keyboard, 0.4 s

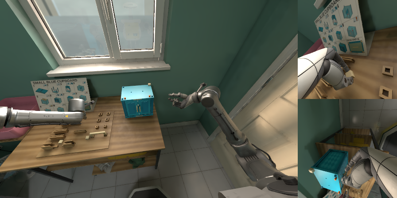R 147 440 496, -89 4 46, 3 100 -2, 7, tips 16 33 134, 17 68 136, 7 47 80, -11 43 71. L -498 613 469, -3 100 2, 83 3 -56, 7, tips 16 -34 134, 17 -66 135, 7 -48 69, -11 -46 60. Base. Head -7 42. Camera 696, 0 68 74, 100 0 0

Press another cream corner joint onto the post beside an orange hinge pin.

L> d62 r67 w10 e8 x7
